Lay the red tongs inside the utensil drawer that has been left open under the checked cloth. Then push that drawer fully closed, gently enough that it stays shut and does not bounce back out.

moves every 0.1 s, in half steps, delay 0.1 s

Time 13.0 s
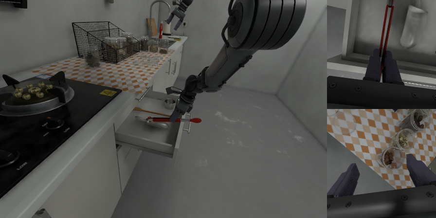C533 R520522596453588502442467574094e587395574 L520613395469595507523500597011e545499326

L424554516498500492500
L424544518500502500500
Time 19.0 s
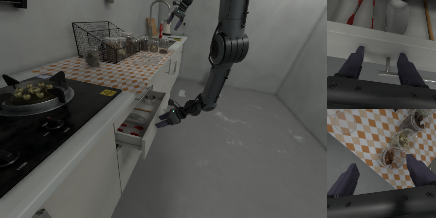C533 R520522596453588502442467574094e587395574 L502632416424562519524500597066e553520376

L410498519502500508500
L418498517
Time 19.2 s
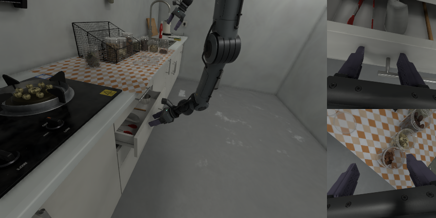C533 R520522596453588502442467574094e587395574 L492632418422560519524500597066e548520379

L428498517501500504500
L438498515501500506500
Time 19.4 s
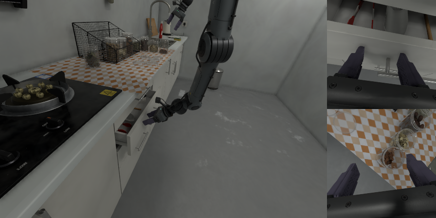C533 R520522596453588502442467574094e587395574 L485632420422559519524500597066e544521381

L447498512
L453498511
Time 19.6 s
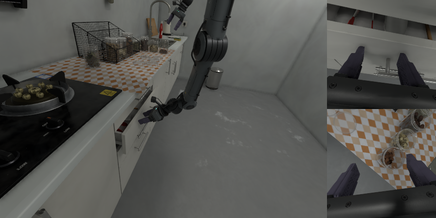C533 R520522596453588502442467574094e587395574 L481632421421558520524500597066e543521383

L461498509
L468498505
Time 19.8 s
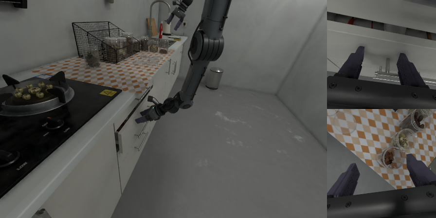C533 R520522596453588502442467574094e587395574 L477632422421558520524500597066e540521385

L473498506
L475498506
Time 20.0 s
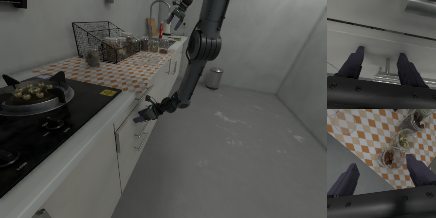C533 R520522596453588502442467574094e587395574 L474632423421558520524500597066e538521386

L477498505500500502500
L482498504
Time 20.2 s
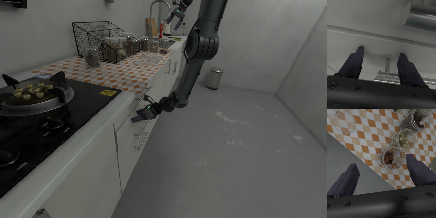C533 R520522596453588502442467574094e587395574 L471632424420557520524500597066e537521387

L490500502
hold
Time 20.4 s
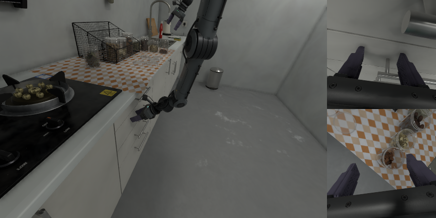C533 R520522596453588502442467574094e587395574 L470631424420557520524500597066e536521389

hold
L503496497500500498528
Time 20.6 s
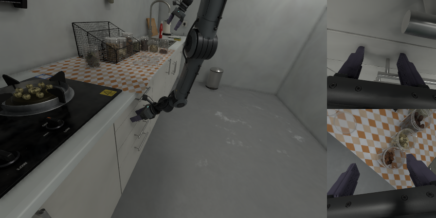C533 R520522596453588502442467574094e587395574 L470632424420557520524500597066e536521389

L521492493499500496500
L558488484498500492500
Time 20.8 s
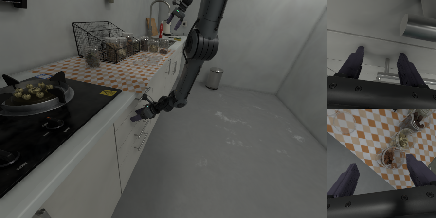C533 R520522596453588502442467574094e587395574 L471631423421558519524500597066e537521383

L588482481497500488500
L598478479497500486500
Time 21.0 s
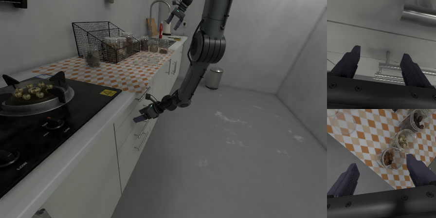C533 R520522596453588502442467574094e587395574 L478629422423561519524500597087e540521378

L588478480497500488500
L564484485498500492500
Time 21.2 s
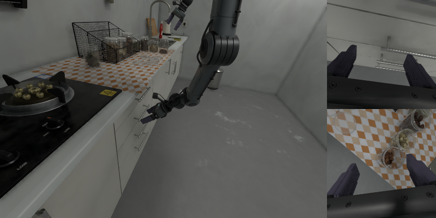C533 R520522596453588502442467574094e587395574 L489627419426565518524500597094e545520368

L539490491499500494500
L518496498
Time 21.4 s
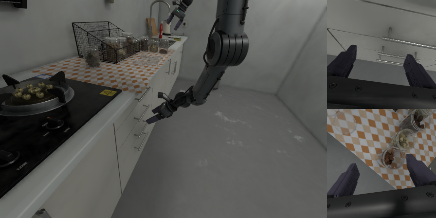C533 R520522596453588502442467574094e587395574 L496625417428568517524501597094e549518363

hold
hold
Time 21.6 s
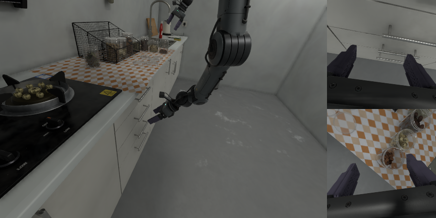C533 R520522596453588502442467574094e587395574 L497625417429568517524501597094e550518361

hold
hold
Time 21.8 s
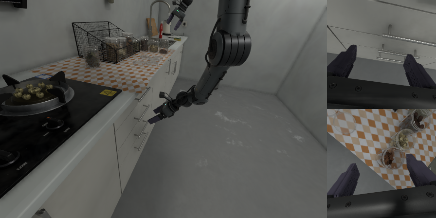C533 R520522596453588502442467574094e587395574 L497625417429568517524501597094e550518361

hold
hold
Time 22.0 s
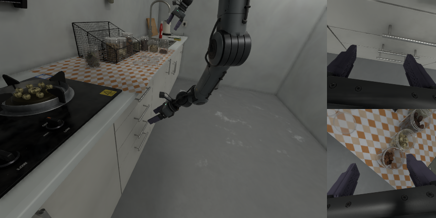C533 R520522596453588502442467574094e587395574 L497625417429568517524501597094e550518361

hold
hold
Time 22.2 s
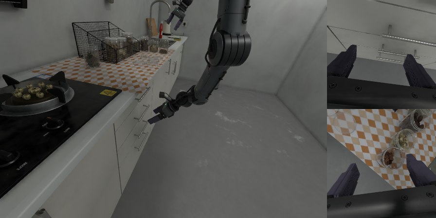C533 R520522596453588502442467574094e587395574 L497625417429568517524501597094e550518361

hold
hold
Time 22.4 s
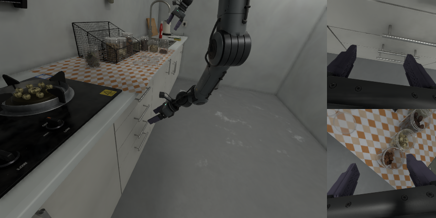C533 R520522596453588502442467574094e587395574 L497625417429568517524501597094e550518361

hold
hold
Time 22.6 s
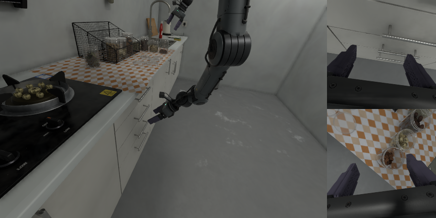C533 R520522596453588502442467574094e587395574 L497625417429568517524501597094e550518361

hold
hold
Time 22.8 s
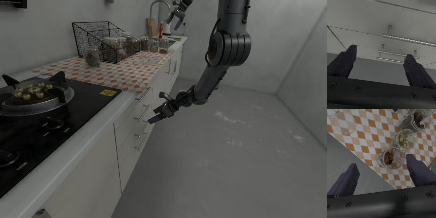C533 R520522596453588502442467574094e587395574 L497625417429568517524501597094e550518361

hold
hold
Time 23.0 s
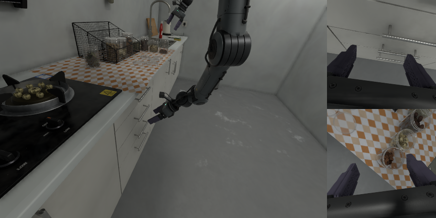C533 R520522596453588502442467574094e587395574 L497625417429568517524501597094e550518361

hold
hold
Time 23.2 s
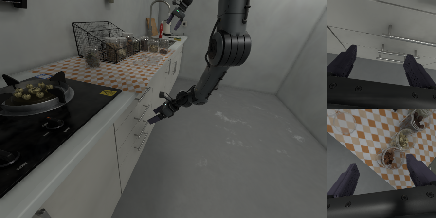C533 R520522596453588502442467574094e587395574 L497625417429568517524501597094e550518361

hold
hold
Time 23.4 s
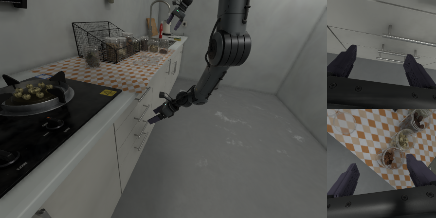C533 R520522596453588502442467574094e587395574 L497625417429568517524501597094e550518361

hold
hold
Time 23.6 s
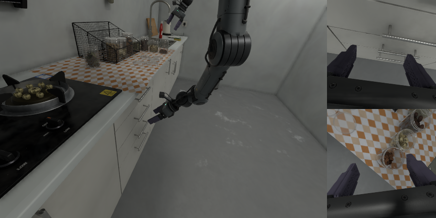C533 R520522596453588502442467574094e587395574 L497625417429568517524501597094e550518361

done
